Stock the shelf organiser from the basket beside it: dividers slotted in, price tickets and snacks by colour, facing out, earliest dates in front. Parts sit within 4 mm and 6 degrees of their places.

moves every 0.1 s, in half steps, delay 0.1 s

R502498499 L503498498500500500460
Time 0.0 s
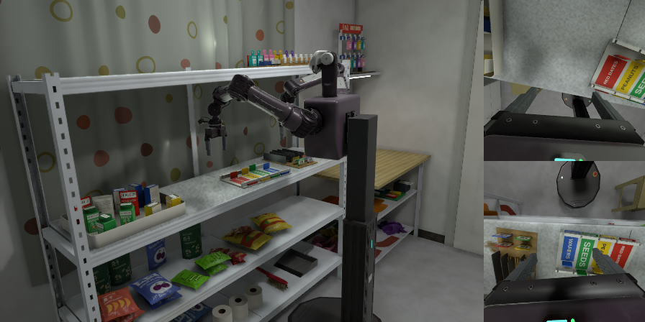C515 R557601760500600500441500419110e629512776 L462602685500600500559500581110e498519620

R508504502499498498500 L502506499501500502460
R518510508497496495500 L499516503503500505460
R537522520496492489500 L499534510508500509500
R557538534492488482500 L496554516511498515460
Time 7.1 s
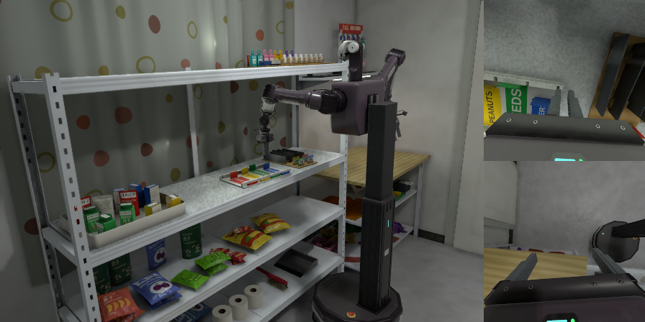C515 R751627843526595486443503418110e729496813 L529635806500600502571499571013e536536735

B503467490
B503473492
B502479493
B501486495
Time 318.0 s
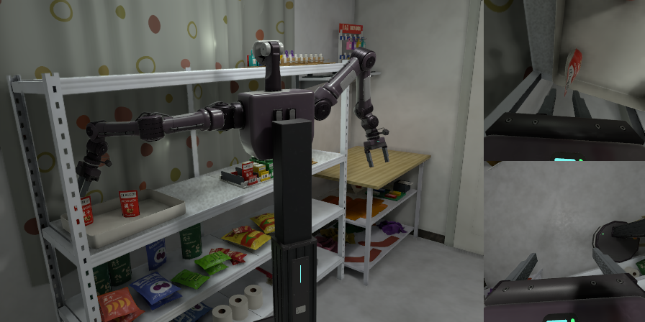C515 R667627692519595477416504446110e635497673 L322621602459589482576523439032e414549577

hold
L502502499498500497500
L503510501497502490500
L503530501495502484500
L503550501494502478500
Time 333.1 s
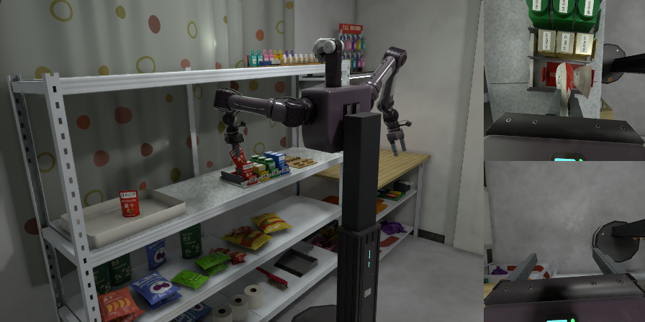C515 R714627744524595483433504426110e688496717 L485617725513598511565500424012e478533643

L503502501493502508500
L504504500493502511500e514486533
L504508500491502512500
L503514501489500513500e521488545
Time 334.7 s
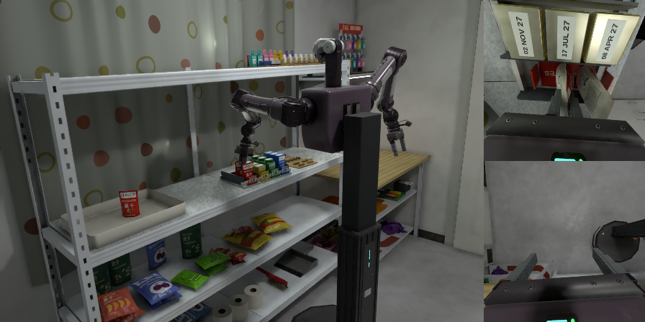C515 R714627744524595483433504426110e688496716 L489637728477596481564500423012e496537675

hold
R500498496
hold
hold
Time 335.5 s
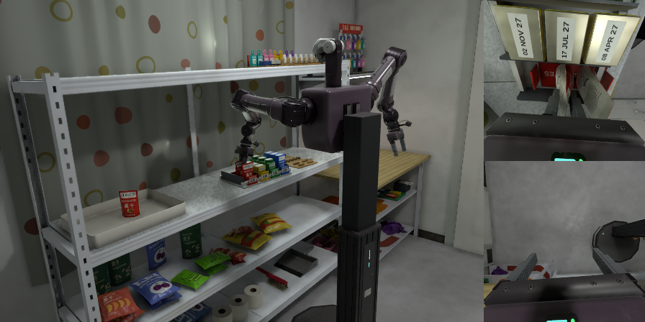C515 R714627744524595483433504426110e688496717 L489637728477596481564500423026e497537676

hold
hold
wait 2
L500492496503500498500
L500482496506500494500
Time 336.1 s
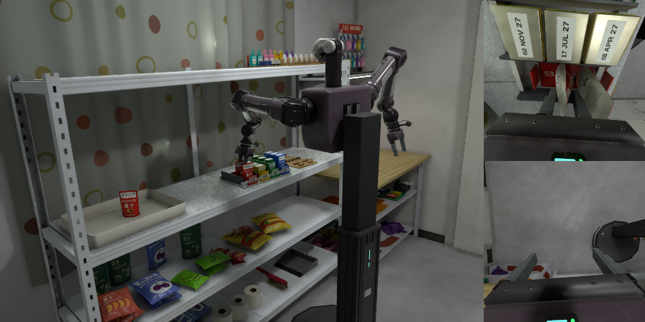C515 R714627744524595483433504426110e688496717 L489637728478596481564500423032e496537676

L498470497509500488500
L500458496513500483500
L501452495517500481500
L501448495519500480500
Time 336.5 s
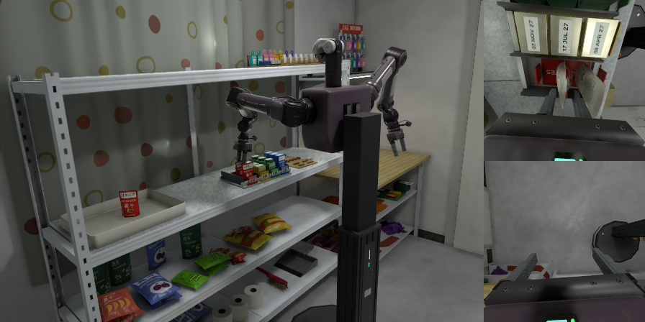C515 R714627744524595482433504426110e688496717 L489630728487599489564500423032e491534669

L506452490518500478500
L511460487519500477500
L519470477519498477500e468498428
L526478469519496477500e469506423
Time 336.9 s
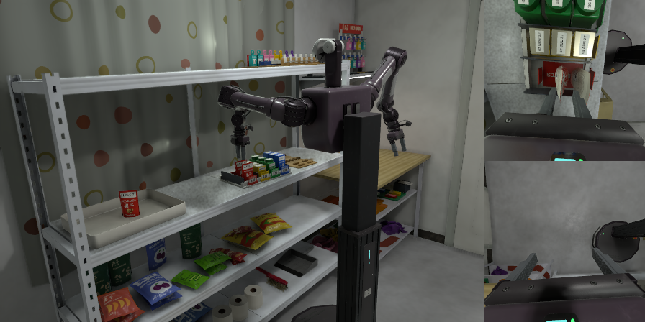C515 R714627744524595483433504426110e688496717 L491620726504600504564501424032e483531654

L533490465520496479500e473514421
L534500462518496483500
L525506472510498490500
L516510484
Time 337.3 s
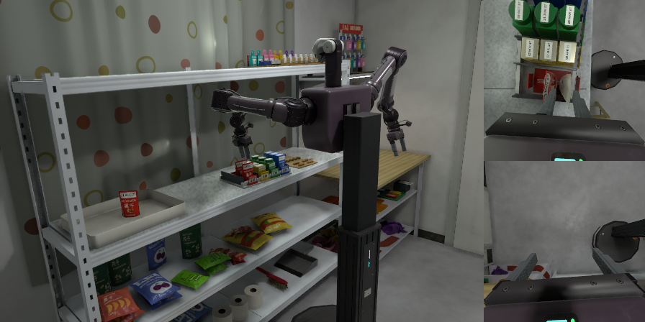C515 R714627744524595483433504426110e688496717 L497619719517597518567502426032e477533636

L508508493
hold
hold
hold
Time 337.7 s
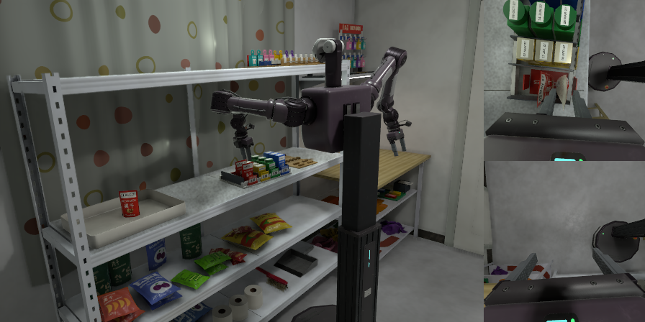C515 R714627744524595482433504426110e689497717 L499620718518597518567501426032e476534634

hold
hold
L500500496
hold
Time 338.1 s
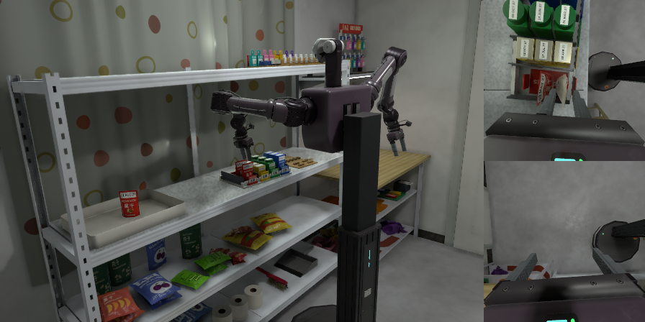C515 R714627744524595483433504426110e689496717 L499620717518597518567502426032e476534633

L498500497
hold
hold
hold
L500500496501498502500
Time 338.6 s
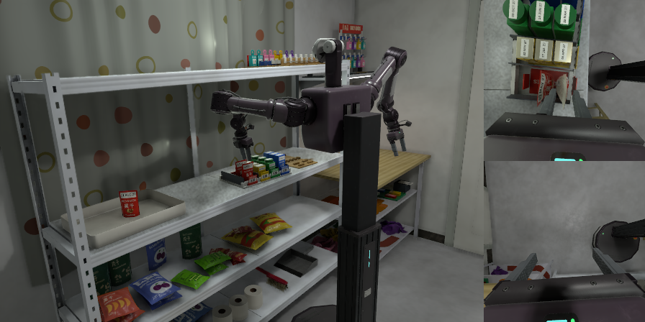C515 R714627744524595482433504426110e689496717 L499620718518597518567501426032e476534633

L501504497501498506500
L501510497501498513500
L501518497498498517500
L499538498489500518500
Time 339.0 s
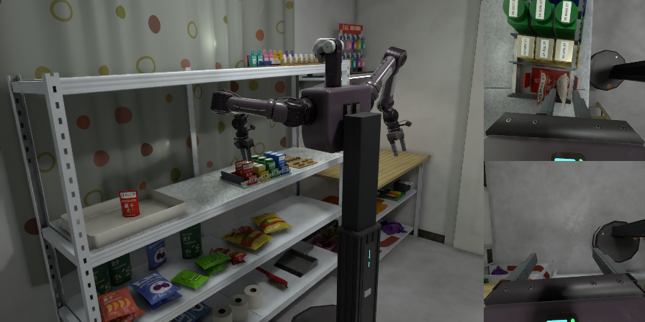C515 R714627744524595483433504426110e689496717 L499622717512598518568505427032e476534634

L499556498482500513500
L501558497479500508500
L499550498482500506500
L498534497489500504500
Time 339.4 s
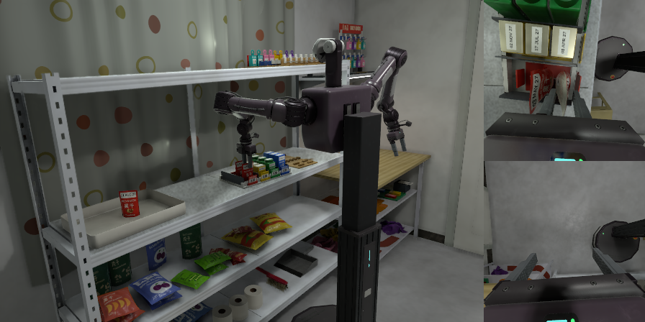C515 R714627744524595483433504426110e689496717 L499632718503600507567503426032e479537646

L499522494495500503500
L501508495498500501500
L501502495
hold
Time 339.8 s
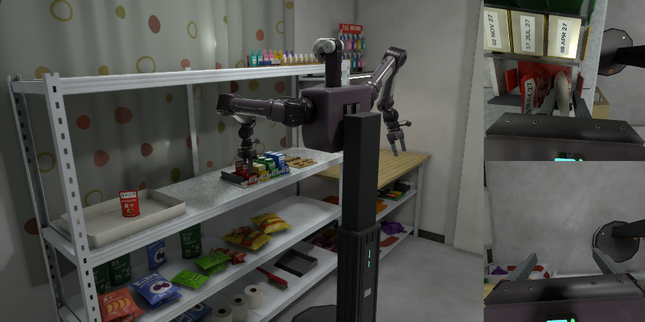C515 R714627744524595483433504426110e688496717 L499638718500600501567500426032e480539651

hold
hold
hold
L501498497
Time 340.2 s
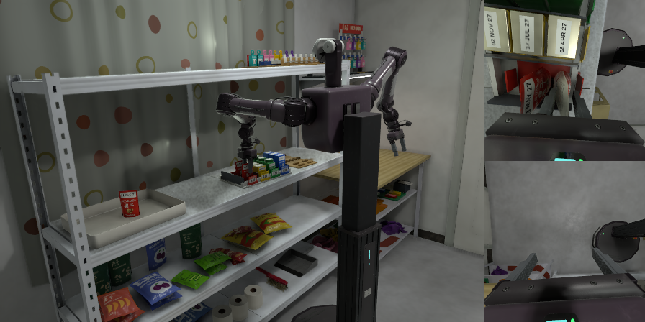C515 R714627744524595483433504426110e688496717 L499638718501600501567500426032e480539652

L501498497
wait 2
L499498498500500500497
L499498498500500500496
hold
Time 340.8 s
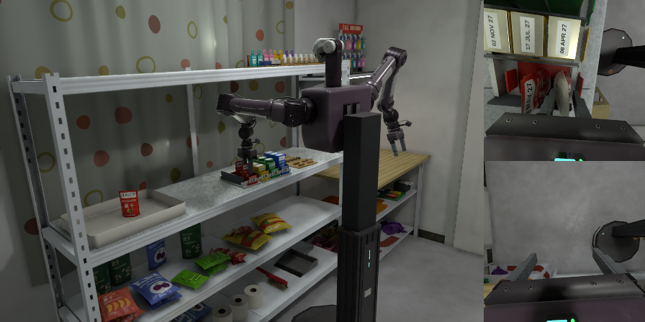C515 R714627744524595483433504426110e688496717 L499638718501600500567500426032e480539652

hold
hold
L500500496500500500497
hold
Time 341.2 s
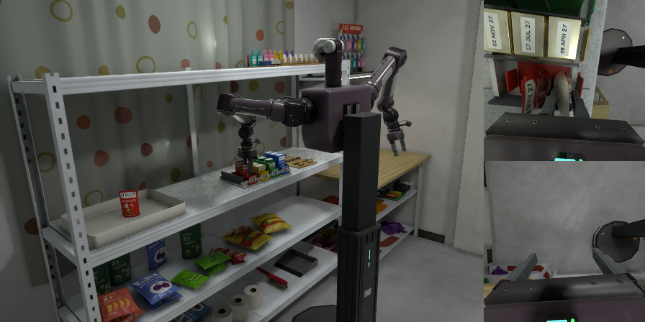C515 R714627744524595483433504426110e688496717 L499638718501600500567500426025e480539652

L501500497500500500497
hold
L501498497500500500497
L498498497
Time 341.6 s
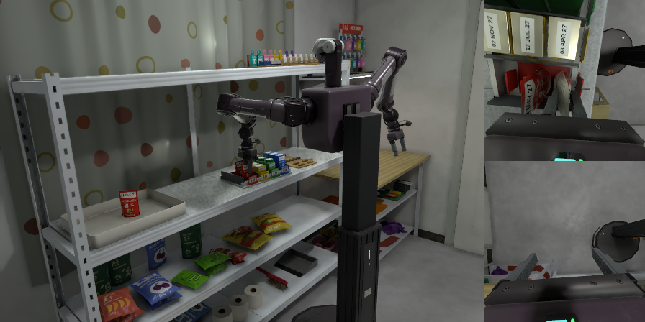C515 R714627744524595483433504426110e688496717 L499638718500600500567500426019e481539652

L498498497500500500497
hold
L500500496500500500497
hold
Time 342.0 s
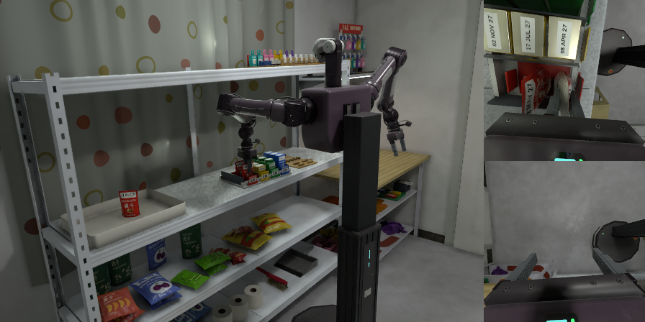C515 R714627744524595483433504426110e688496717 L499638718500600500567500426014e481539652

L501500497500500500497
hold
hold
L500498496
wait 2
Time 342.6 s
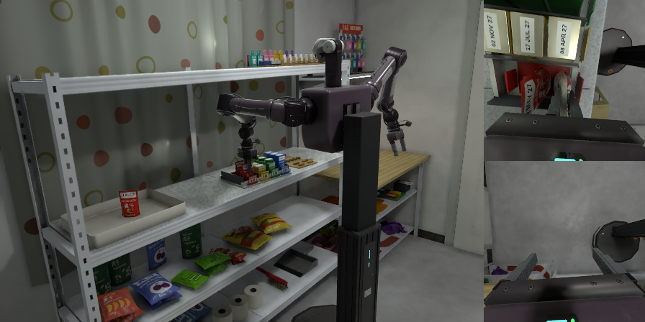C515 R714627744524595483433504426110e688496717 L499638718500600500567500426012e481539652

L497496499
L496496505e505490509
L495496507503502501500e506492510
L494496506503504501500
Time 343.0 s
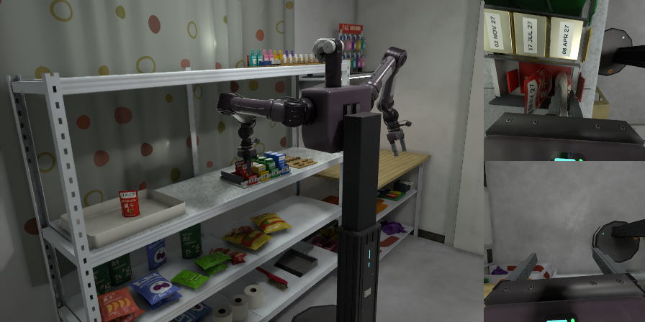C515 R714627744524595483433504426110e688496717 L498638719500600500567500426012e481538653

L496496500500502500500
hold
hold
L501498497499500498500
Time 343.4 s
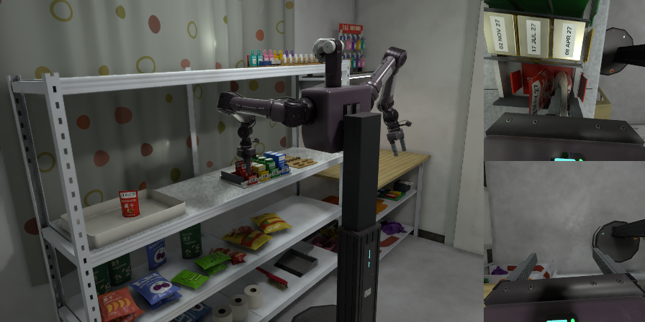C515 R714627744524595483433504426110e688496717 L498637720500600500566500425012e481538653

L500498500496500498500
L500500500494500494500
L501500497493500492500
L499498498494502494500
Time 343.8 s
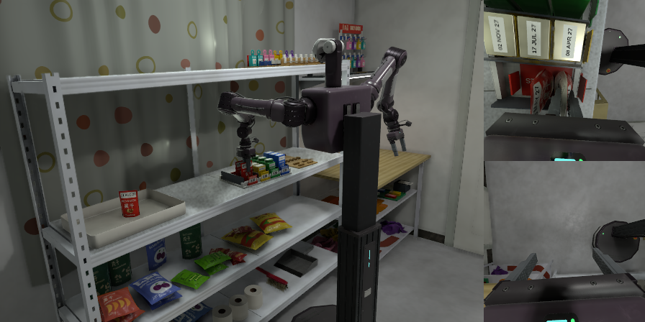C515 R714627744524595483433504426110e688496717 L498637720504600497566495425012e482538655

L499498498495502496500
L500502496496500498500
L498506497
hold
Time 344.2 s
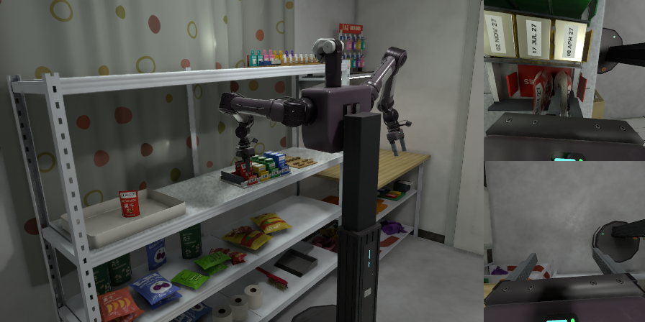C515 R714627744524595483433504426110e688496717 L498638720506600493565491425012e483538657

hold
hold
L500500496500500500520
hold
hold
L501500497
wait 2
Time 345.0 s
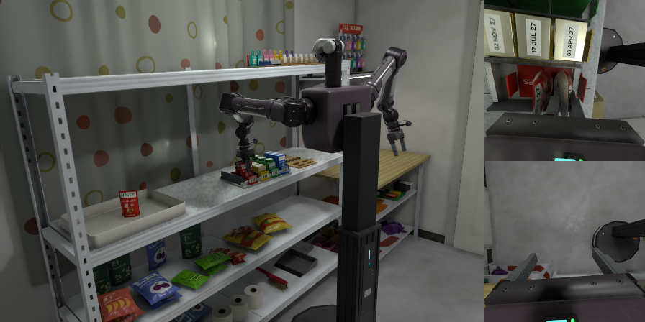C515 R714627744524595483433504426110e688496717 L498638720506600493565491425023e483539658

hold
hold
hold
hold
L495490491501502497500
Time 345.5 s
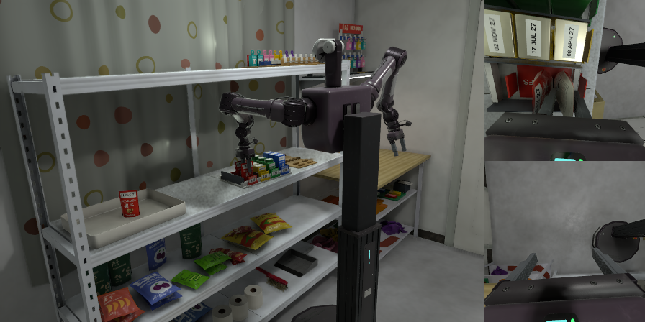C515 R714627744524595483433504426110e688496717 L498638720506600493565491425032e483539658

L487482482504504495500
L470480464507506496500
L452482445507510496500
L439484431508514498500
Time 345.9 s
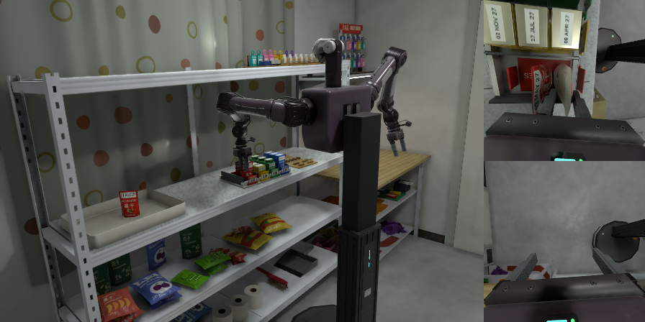C515 R714628744524595482433503426110e688496717 L494635717508600496563491423032e480537651

L433488423509514499500
L432488422507514505500e487488417
L432488422507516508500
L433488423507516508500
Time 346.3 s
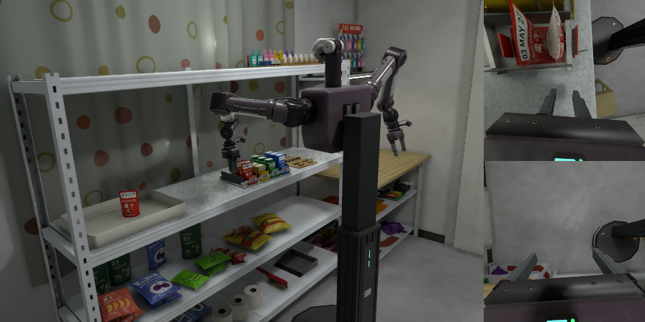C515 R714627744524595483433504426110e688496717 L478632699507600502553498415032e476535631

L432490422507516508500
L432488422507516508500
L432488422504516507500
L432488422504516507500
